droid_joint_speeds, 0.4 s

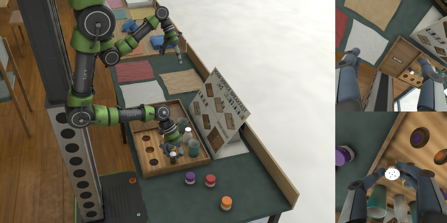R joints -8 -23 102 -38 -61 -109, 338 -246 67, 0 0 -100, -65 76 0, 24, tips 0 -20 145, 12 20 146, -12 21 146. L joints 16 -1 123 40 -106 121, 447 252 302, 0 0 -100, 50 -87 0, 126, tips 0 75 145, 12 -74 147, -12 -74 147. Torso joints 811. Base. Camera 101 -1199 1135, 17 76 -63, 97 -22 -1

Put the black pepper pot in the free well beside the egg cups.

[0.00, 0.01, -0.07, -0.02, 0.04, 0.04, 0.93, 0.000, 0.000, 0.000, 0.000, 0.000, 0.000, 0.000, 0.000, 0.000, 0.00, 0.00, 0.00, 0.00, 0.00, 0.00, 0.00, 0.000, 0.000, 0.000, 0.000, 0.000, 0.000, 0.000, 0.000, 0.000, 0.000, 0.000, 0.000, 0.000]
